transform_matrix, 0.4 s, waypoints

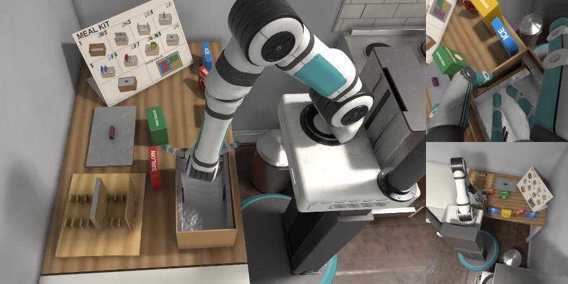R 387 -49 143, -3 -60 -80, -2 80 -60, 38, tips 0 -27 147, 112 -36 129, 15 22 146, -16 22 146, -113 -37 129. Base. Camera 420 544 1112, -6 -56 -83, -100 6 3
matrix: -0.999 -0.020 -0.025 0.387 -0.001 0.802 -0.597 -0.049 0.032 -0.597 -0.801 0.143; gripper: 0.038; thumb: 0.000 -0.027 0.147; index: 0.112 -0.036 0.129; middle: 0.015 0.022 0.146; ring: -0.016 0.022 0.146; little: -0.113 -0.037 0.129
base: 0.000 0.000 0.000

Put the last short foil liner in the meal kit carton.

matrix: -0.999 -0.020 -0.027 0.387 0.000 0.801 -0.599 -0.066 0.033 -0.599 -0.800 0.146; index: 0.112 -0.037 0.129; middle: 0.016 0.022 0.147; ring: -0.016 0.023 0.147
